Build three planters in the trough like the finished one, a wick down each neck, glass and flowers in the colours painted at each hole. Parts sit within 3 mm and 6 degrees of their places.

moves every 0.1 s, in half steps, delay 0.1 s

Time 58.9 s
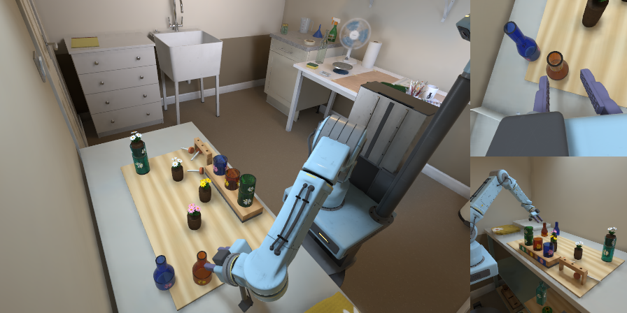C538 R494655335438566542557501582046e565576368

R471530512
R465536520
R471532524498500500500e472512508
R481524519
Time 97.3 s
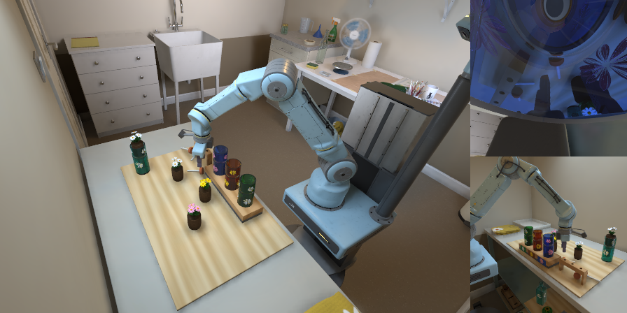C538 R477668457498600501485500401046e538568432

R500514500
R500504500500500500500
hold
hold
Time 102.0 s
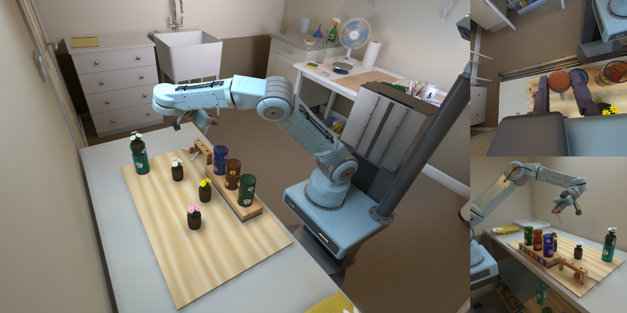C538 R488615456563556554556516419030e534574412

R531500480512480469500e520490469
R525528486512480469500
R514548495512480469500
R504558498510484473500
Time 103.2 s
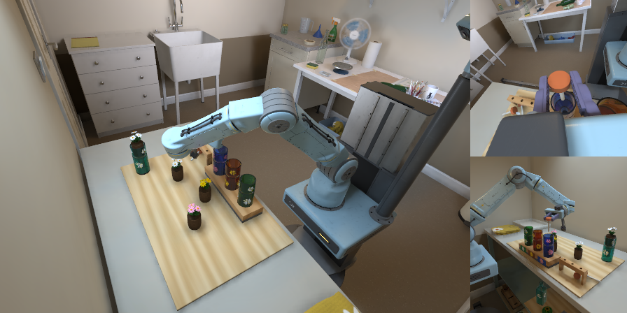C538 R495626452561521576578501437030e534578402

R500518502502500498500
R500538502506500496500
R500554502
R500558500
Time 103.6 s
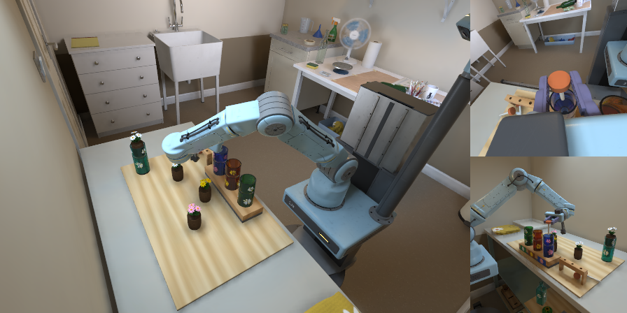C538 R495632452562518577578501437030e532580402

R500554500
R500548500e483518511
R500532500
R500520500
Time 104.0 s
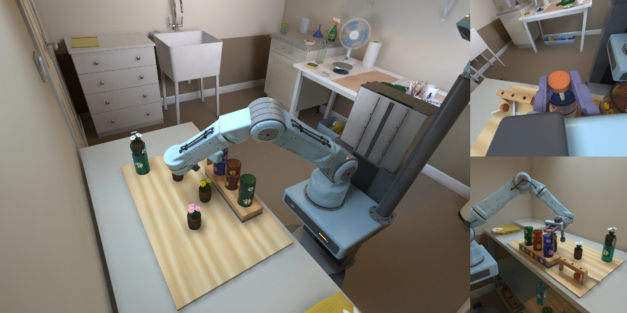C538 R495643452562518577578501437030e528585403

hold
R500502500
hold
hold
R500500500500500500510
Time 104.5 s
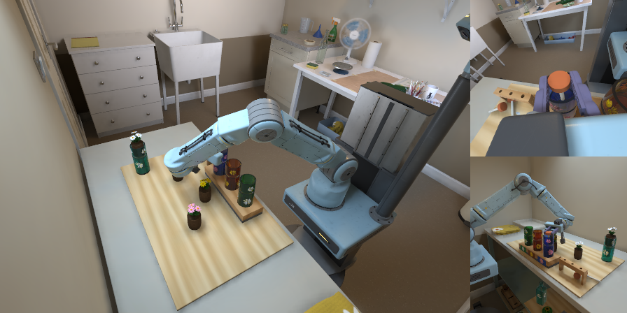C538 R495645452562518577578501437030e527586403

R500500500500500500506
hold
hold
hold
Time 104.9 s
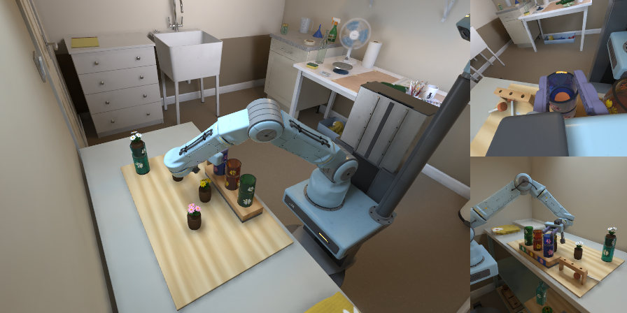C538 R495645452562518577578501437037e527586403

hold
R490492495
R477484491498500502500
R472478504488498507500
R469474524479496513500
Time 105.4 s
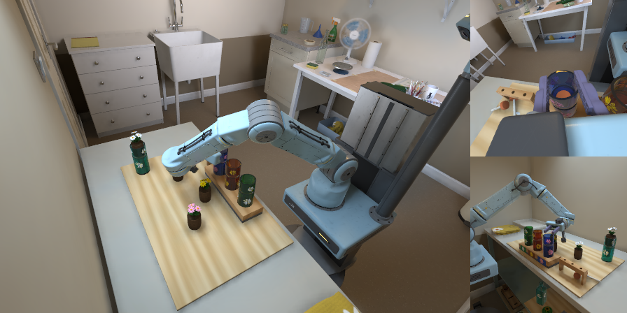C538 R492643451562519576578501437037e527587403

R468482536473496520500
R468498538469496520500
R468508538467496520500
R468512538467496522500
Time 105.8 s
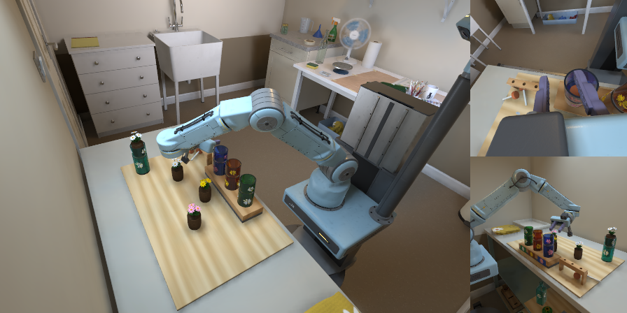C538 R485640458556540572579499439037e528581412

R468516538469496522500
R470520538469496522500
R470524538467494522500
R472526536467494522500
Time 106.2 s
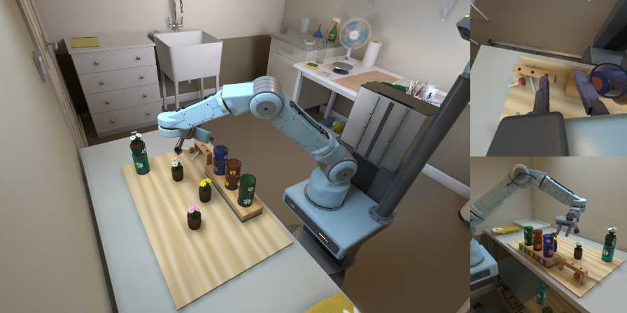C538 R478643466545565561582498442037e529578424

R472530534469496520500
R474532532469496520500
R474536530467496522500e508496564
R478536527467496522500e510498565
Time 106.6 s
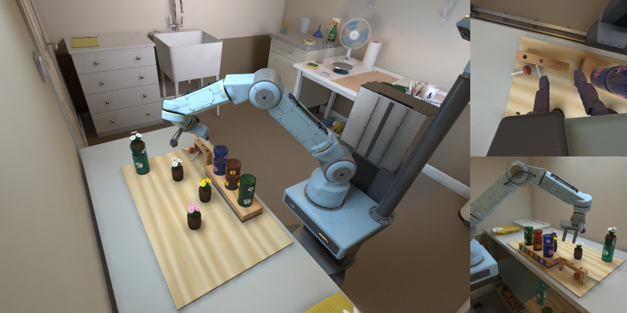C538 R472649473532583545584497446037e530576436

R479542523467496522500e510500561
R481544519469494522483e510502559
R483546517469494522500
R485546513469496520500
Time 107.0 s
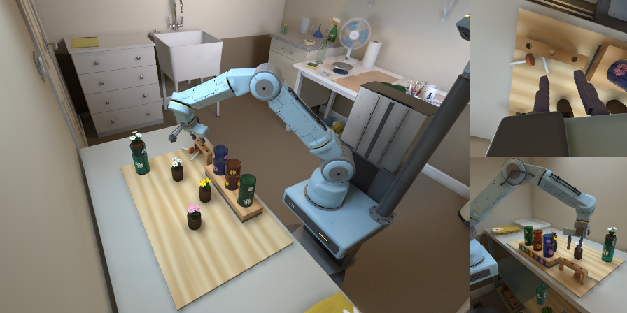C538 R467658478516596524586499449036e532577450

R488544507473496518500
R494540502477498516500
R498534502485498509500
R498528502
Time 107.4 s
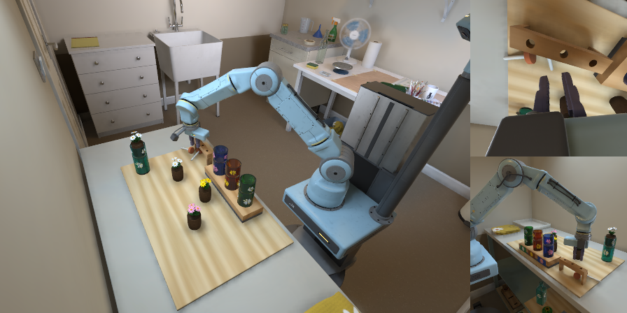C538 R465667480502600505587500451020e533579461

R498516500498500502500
hold
hold
hold
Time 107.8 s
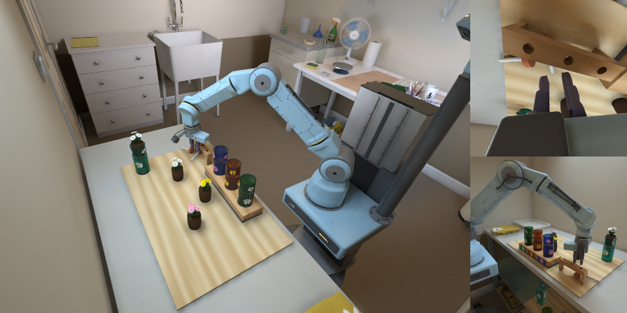C538 R464671481500600502588501452020e533580463

hold
R498522502502498498500
R494542504504498496500
R496550504
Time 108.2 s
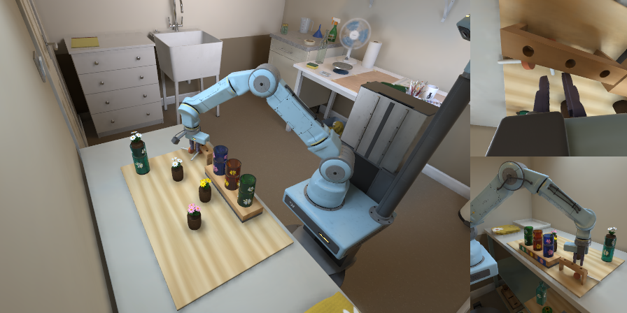C538 R464674481501600503588500452020e532581463

R502544502502500500500
R506534500
R504520498
R502508498
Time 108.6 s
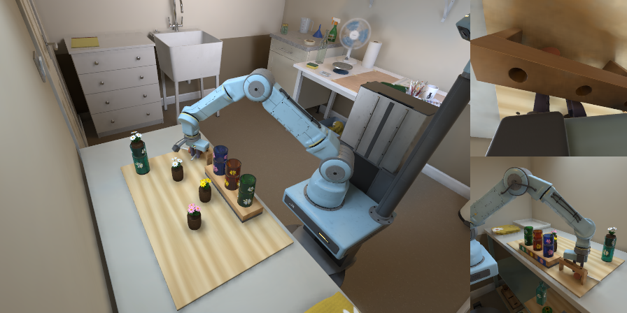C538 R464683481502600504588500452020e529586463

R500504500
R500502500
hold
R500500500500500500488
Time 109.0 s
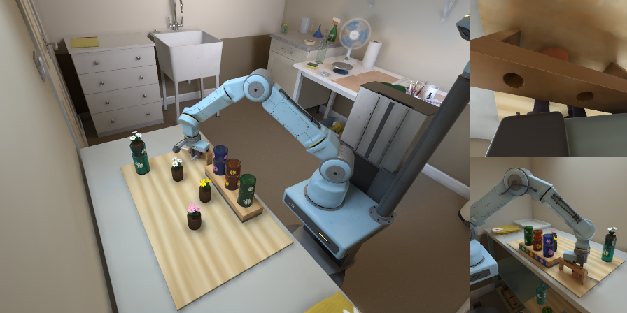C538 R464684481502600504588500452020e528586463

hold
hold
hold
hold
